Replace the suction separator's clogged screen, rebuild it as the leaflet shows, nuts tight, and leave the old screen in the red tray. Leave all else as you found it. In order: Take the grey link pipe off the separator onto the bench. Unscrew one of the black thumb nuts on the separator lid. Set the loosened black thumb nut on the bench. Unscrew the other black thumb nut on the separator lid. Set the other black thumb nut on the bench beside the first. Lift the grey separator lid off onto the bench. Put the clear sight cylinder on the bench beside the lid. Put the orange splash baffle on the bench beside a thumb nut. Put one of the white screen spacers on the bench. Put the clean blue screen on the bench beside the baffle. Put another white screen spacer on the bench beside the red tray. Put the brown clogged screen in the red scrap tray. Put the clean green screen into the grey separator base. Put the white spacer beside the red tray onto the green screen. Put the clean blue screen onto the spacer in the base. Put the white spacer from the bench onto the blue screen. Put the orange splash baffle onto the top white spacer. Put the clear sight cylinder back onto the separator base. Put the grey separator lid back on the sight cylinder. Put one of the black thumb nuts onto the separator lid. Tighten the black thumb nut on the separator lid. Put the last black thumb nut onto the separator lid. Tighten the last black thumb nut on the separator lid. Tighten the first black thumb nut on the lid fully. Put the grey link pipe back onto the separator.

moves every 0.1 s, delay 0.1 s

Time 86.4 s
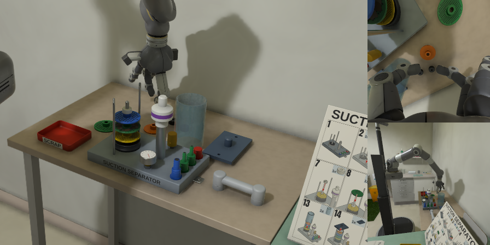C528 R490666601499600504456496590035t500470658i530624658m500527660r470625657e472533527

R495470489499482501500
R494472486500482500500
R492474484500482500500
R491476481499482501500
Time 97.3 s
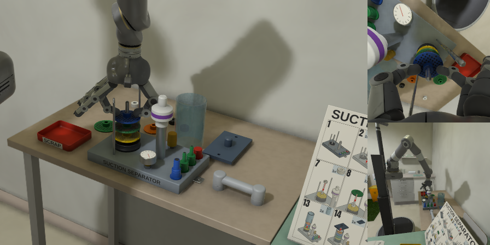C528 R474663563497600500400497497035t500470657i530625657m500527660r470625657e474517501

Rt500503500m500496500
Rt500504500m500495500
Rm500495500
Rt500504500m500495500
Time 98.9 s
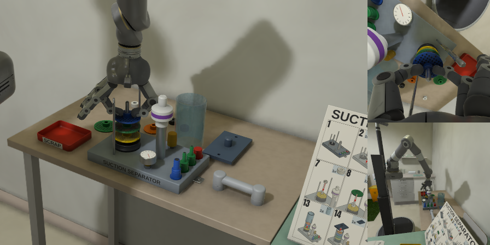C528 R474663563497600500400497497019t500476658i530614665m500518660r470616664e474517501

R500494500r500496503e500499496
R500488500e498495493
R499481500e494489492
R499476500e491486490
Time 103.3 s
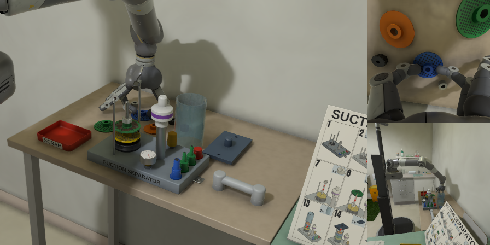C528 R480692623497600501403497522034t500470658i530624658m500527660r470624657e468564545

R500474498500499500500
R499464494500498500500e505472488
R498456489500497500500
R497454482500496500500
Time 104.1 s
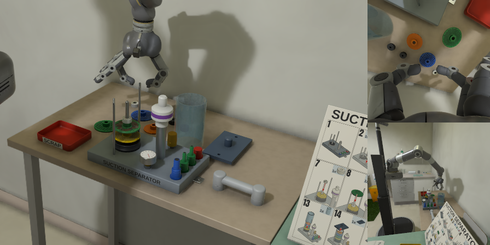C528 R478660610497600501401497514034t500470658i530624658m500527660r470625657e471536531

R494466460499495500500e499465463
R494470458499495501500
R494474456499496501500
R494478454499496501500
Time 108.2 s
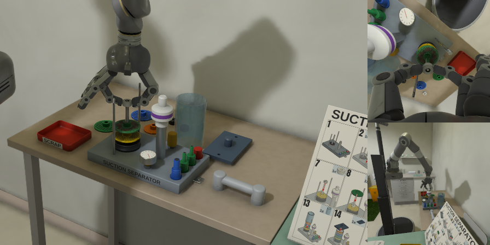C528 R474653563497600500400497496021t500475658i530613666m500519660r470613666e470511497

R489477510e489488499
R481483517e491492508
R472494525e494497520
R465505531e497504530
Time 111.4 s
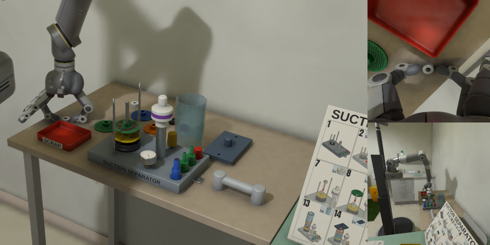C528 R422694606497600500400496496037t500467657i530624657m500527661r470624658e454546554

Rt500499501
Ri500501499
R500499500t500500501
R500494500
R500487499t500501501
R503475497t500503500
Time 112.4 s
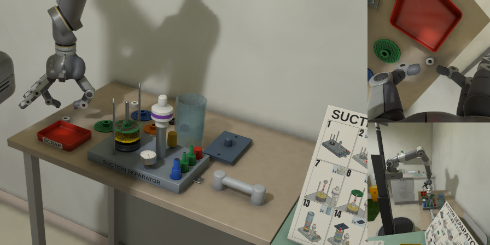C528 R425678603497600500400497496035t500469658i530623658m500527661r470625657e456533547

R526460477e510469462
R528463475e509471460
R529464474e508473459
R531467473e506476459
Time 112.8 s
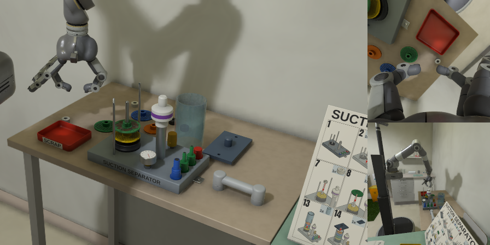C528 R436660594497600501400497496034t500470658i530623658m500527661r470625657e461518530

R533470472e504478459
R535473470e503481459
R536476468e502483460
R537481468e501487462
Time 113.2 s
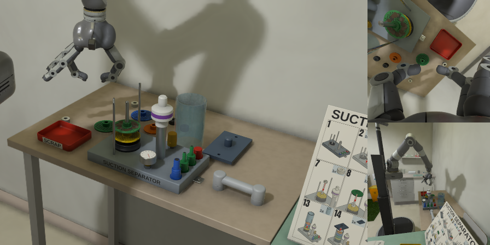C528 R451646582497600500400497496034t500470658i530623658m500527661r470625657e463508512

R537487468e501491465
R534497470e504498473
R529508474e508504482
R521522482e512512494
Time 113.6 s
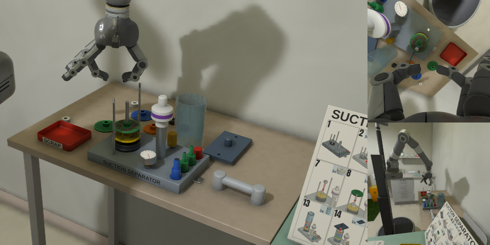C528 R467640568496600500400496496034t500470658i530623658m500527661r470625657e464504496

R513533489e515518504
R506541496e517523513
R501544499e516525518
R500539500e513523518
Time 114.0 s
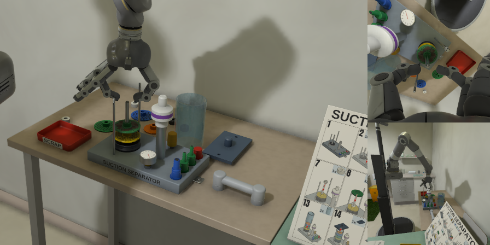C528 R474654563496600500400496496034t500470658i530623658m500527661r470625657e471512497

R500530500e509518514
R500520500e506513509
R499513500
R500509500
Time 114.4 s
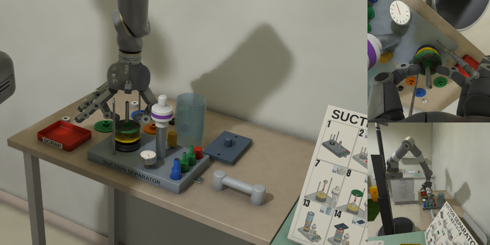C528 R474668563496600500400496496034t500470658i530623658m500527661r470625657e476521503

R500507500
hold
hold
hold
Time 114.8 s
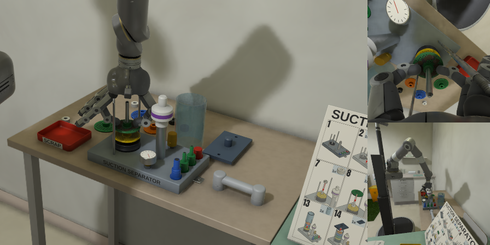C528 R474670563497600500400497496034t500471657i530623658m500528660r470625657e476522504

Rt500503501m500495500
hold
Rm500495500
Rt500503500m500495500
Rt500503500m500495500
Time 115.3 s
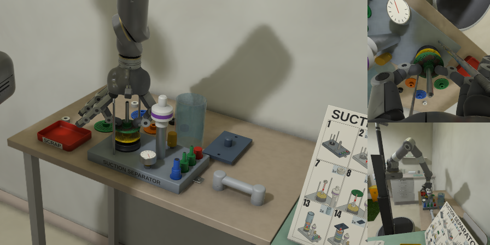C528 R474670563497600500400497496028t500472658i530623658m500523660r470625657e476522504

Rt500503500
Rt500504501m500496501
R499502500m500501501
Rt500504500
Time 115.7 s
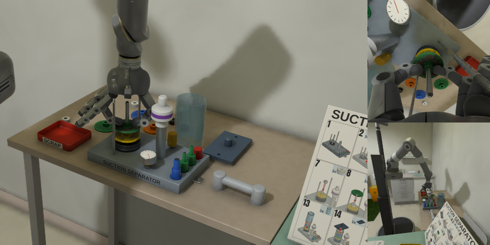C528 R474670563497600500400497496021t500475657i530623658m500519660r470625657e476522504

Rt500499500m500499500
Rt500505497i500499500m500488494r500497503
Rt500512494i500496503m500477488r500493506
Rt500517491i500493506m500471482r500493506
Ri500493505m500473483r500492506
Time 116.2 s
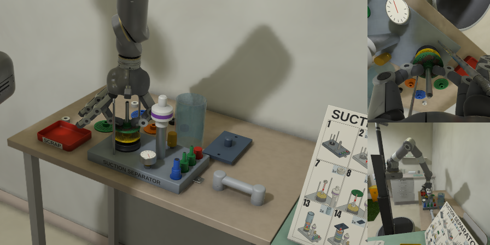C528 R474671563497600500400497496016t500478656i530619662m500517659r470622659e476522504

Rt500517492i500495504m500472483r500492506
Ri500495503r500492506
Ri500494504r500492505
Rt500517491m500472482r500492505
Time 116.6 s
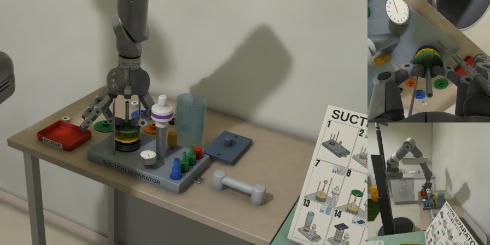C528 R474671563497600500400497496015t500478656i530611668m500517659r470613667e476522504

Ri500494504r500492505
R500499500r500492505
R500494500
R500488500
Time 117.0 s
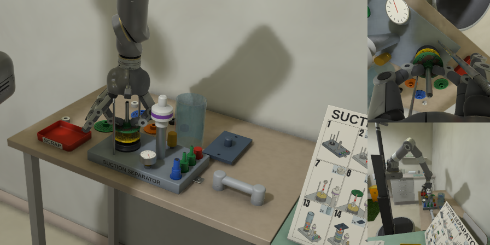C528 R474671563496600500400496496015t500478657i530605672m500517659r470603673e476522504

R500483500
R500481500
R500480500
R500479500
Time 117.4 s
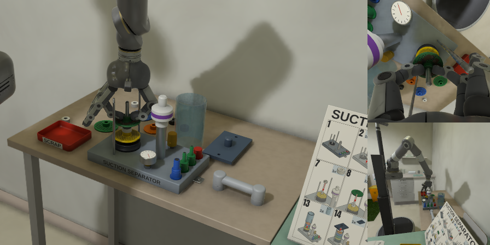C528 R474665563496600500400496496015t500479657i530603673m500517660r470600675e474518502

R500479500
R500480500
R500481500
R500482500
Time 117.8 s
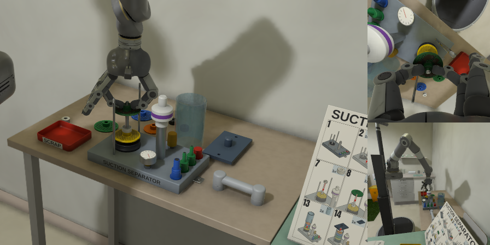C528 R474656563496600500400496496015t500479657i530603673m500517660r470600675e471513498

R500482500
R497481501e495492492
R494480502
R486485504500498501500
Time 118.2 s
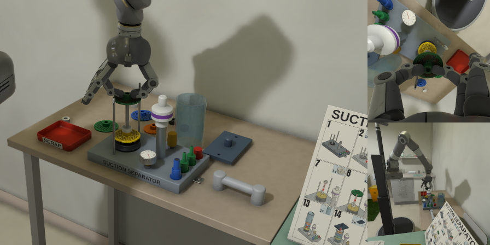C528 R473648563497600500400497496015t500479657i530603673m500517660r470600675e469508495

R474495509500497502500
R464506513500497502500
R457515515499497502500
R456521515500496502500
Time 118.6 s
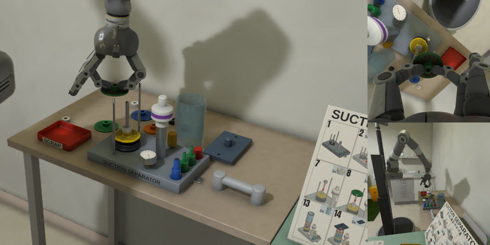C528 R463646567495600500400495493015t500479657i530603673m500517660r470600675e466506498

R457525515500496503500e504516530
R459528515500496503500e505520533
R461531514500496502500e503522535
R463533513500496502500
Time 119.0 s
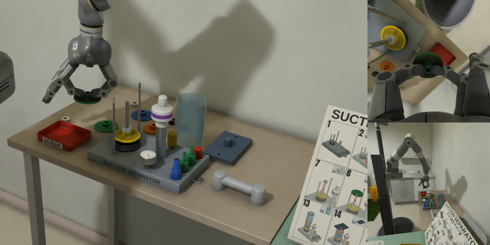C528 R443657573491600499401491487015t500479657i530603673m500517660r470600675e466512512

R466535512500496502500
R472535510500497502500
R478533507500497502500
R486528504501497502500
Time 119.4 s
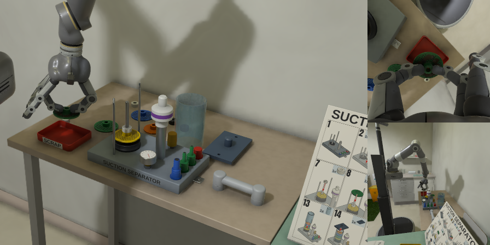C528 R428672577488599497402488482015t500479657i530603673m500517660r470600675e466524529

R493522503501498501500
R497514501
R499507501
R500503500
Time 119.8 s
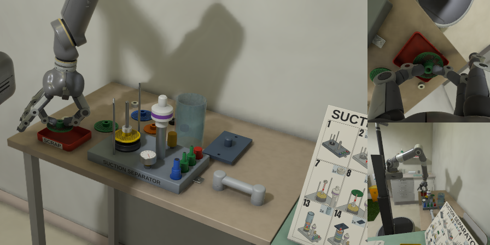C528 R424682579487599497403486479015t500479657i530603673m500517660r470600675e465532536

R500501499
hold
hold
R500504500
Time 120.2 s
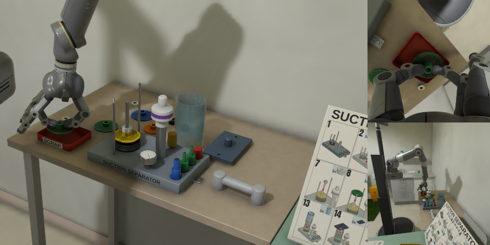C528 R424683579487599497403486479015t500479657i530603673m500517660r470600675e465532536

R500508500i500501499m500471480
R500511500
R500512500
R500511500i500498501
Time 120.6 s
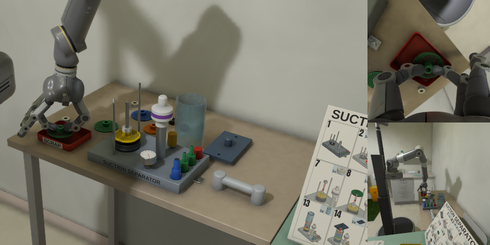C528 R424687579487599497403486479015t500479657i530604673m500517660r470600675e465535538

R500508500t500513494m500477486e503509502
R500504500t500504498i500499500m500491496e504506499
Rt500499500i500501499m500500501e501502500
Rt500498500i500502499m500502500
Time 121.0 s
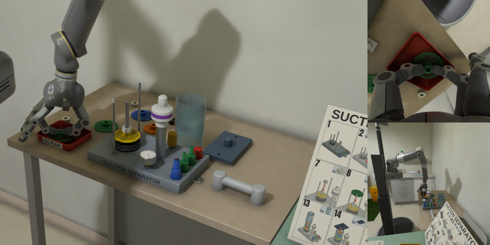C528 R424690579487599497403486479016t500478657i530602673m500517660r470600675e466538539

Rt500497499m500503499
R500500500t500496500m500503499
Rt500495500i500510494m500506499r500512493
Rt500498501i500514491m500504500r500518488
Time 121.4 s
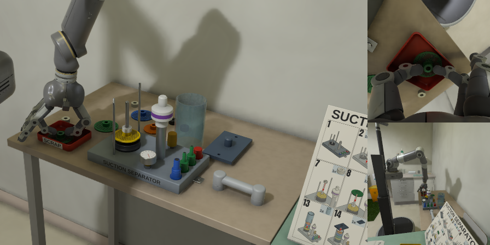C528 R424690579487599497403486479023t500474657i530604672m500520660r470600675e466538539

Rt500500501i500515489r500517488
Ri500510491r500513489
Ri500508493r500509492
Ri500505496r500506495
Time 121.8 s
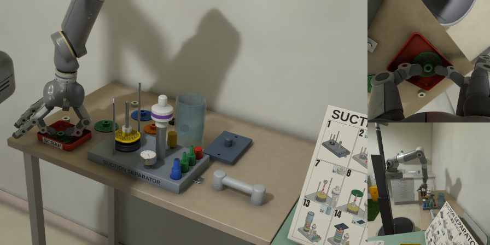C528 R424690579487599497403486479027t500473658i530618663m500524660r470619661e466538539

Ri500505496r500504497
Ri500505496
hold
R500499500t500497500m500504500
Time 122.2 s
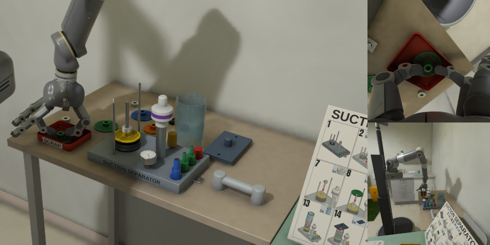C528 R424690579487599497403486479027t500474658i530623658m500524660r470625657e466538539

R500494500
R500488500t500497500
R501486500500502500500
R502487501500505500500
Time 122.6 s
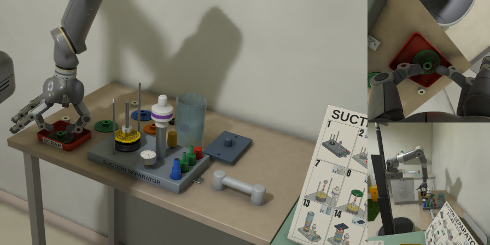C528 R424687579487599497403487479033t500471658i530624657m500527660r470625657e466536538

R503491503500508500500
R505494504500509500500
R507495505500511499500
R509495506500514499500
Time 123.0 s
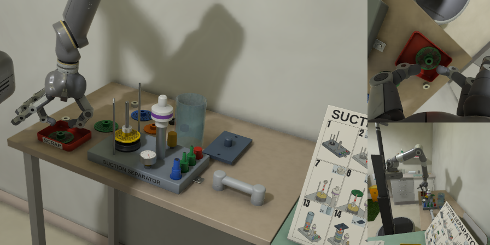C528 R426683580487599499401487491034t500471658i530624657m500528660r470625657e466532536

R511496507500516499500
R513497509500517499500
R513498510500517499500
R513498509500518499500
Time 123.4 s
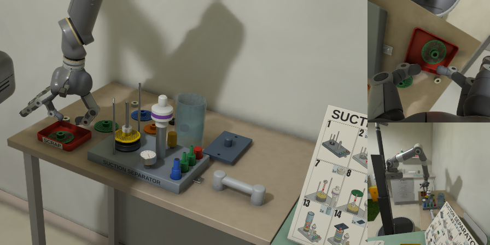C528 R431681584489599502402489516034t500471658i530624657m500528660r470625657e465530535

R513499508499518499500
R513499509499517499500
R513499510500517499500e499500501
R513500510500518498500e498500502
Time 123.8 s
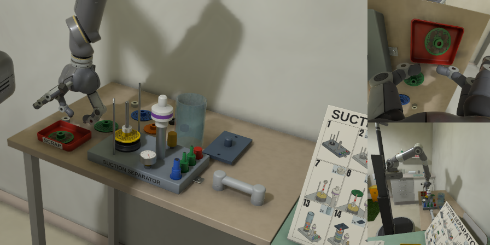C528 R436681588491600504410490542034t500471658i530624657m500528660r470625657e464529536

R513500509499518498500e497501504
R512501509499517499500e497501505
R513501510500517499500
R513502509500518499500
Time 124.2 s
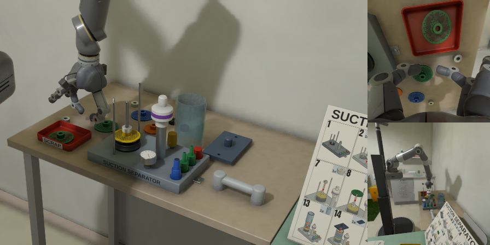C528 R442681593494600505425492566034t500471658i530624657m500528660r470625657e463530537

R513502509499518499500
R512502509499517499500
R513503510499517499500
R513504509499517499500
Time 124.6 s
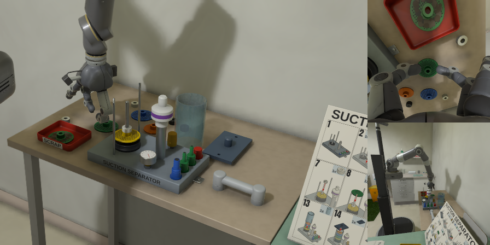C528 R448682597497600505446494584034t500471658i530624657m500528660r470625657e462531539

R511504508499516500500
R510504507500515500500
R508505506500513499500
R506506504499510499500
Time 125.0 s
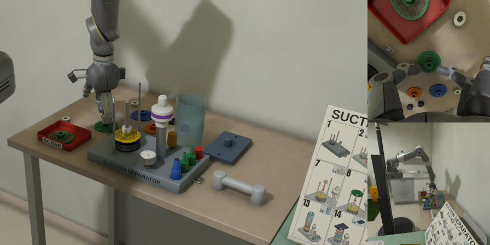C528 R453684601498600504468496595034t500471658i530624657m500528660r470625657e461533542

R504505503499508500500
R502505502500506500500
R501504501
R500503500500501500500
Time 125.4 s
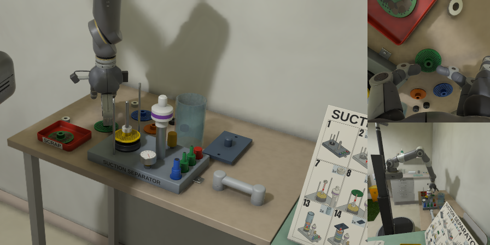C528 R454687602499600503479497598034t500471658i530624657m500528660r470625657e460536544

R500501500500501500500
Re502501498
hold
hold
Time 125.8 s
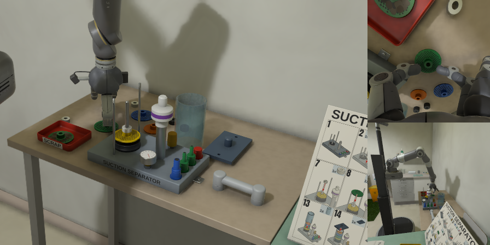C528 R454687602499600503480497598034t500471658i530624657m500528660r470625657e460536544

R500503500
R500507501
R499510501
R500511501
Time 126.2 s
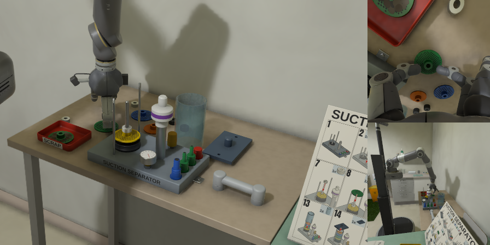C528 R454689602499600503480497598034t500471658i530624657m500528660r470625657e461538545

R500509500
R500506500
hold
hold
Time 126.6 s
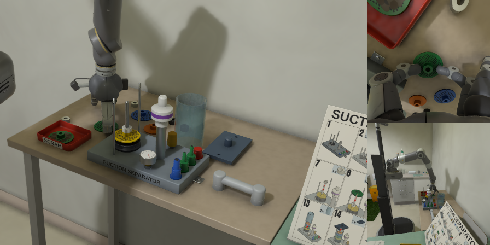C528 R454693602499600503480497598034t500471658i530624657m500528660r470625657e461541546

Rt500506500m500496500
Rm500495500
Rt500506500
Rm500495500
Rm500495500
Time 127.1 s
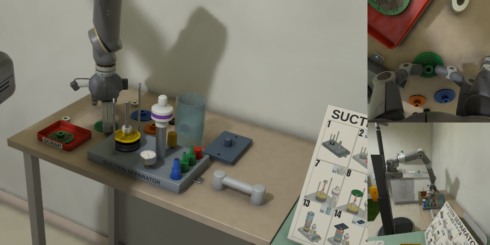C528 R454693602499600503480497598024t500476658i530624657m500523660r470625657e461541546

Rt500502500m500495500
Rt500503500m500499500
Rt500499499i500499500m500499499r500499501
Rt500500499i500496503m500498498r500494505
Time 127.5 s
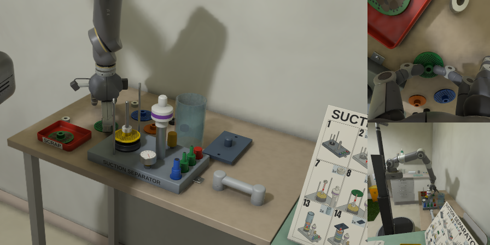C528 R454692602499600503480497598019t500478658i530624657m500520660r470625657e461541546

Rt500500499i500493506m500496498r500493506
Rr500492506
Rt500501500i500493505m500497500r500493505
Ri500494504r500494504
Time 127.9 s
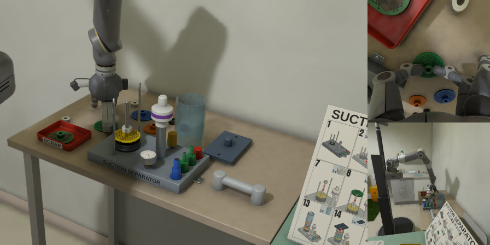C528 R454693602499600503480497598019t500477657i530618663m500519659r470617663e461541546

R500499500t500502499i500495504m500497499r500495503
R500494500t500503499i500493505m500495498r500493505
R500486500i500492505r500492505
R500473500t500504499i500492505m500494498r500492505
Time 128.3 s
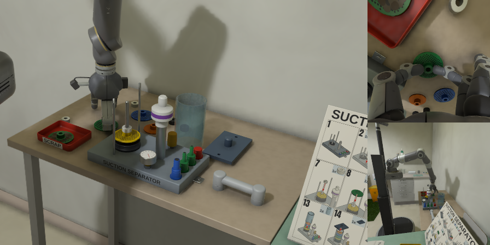C528 R454691602499600503479497598018t500477657i530610668m500518660r470610668e460540546

R500462499500499500500i500492505r500492505
R501458499500496500500i500492504r500492504
R501459497500491500500r500492504e502475479
R503464494499486500500
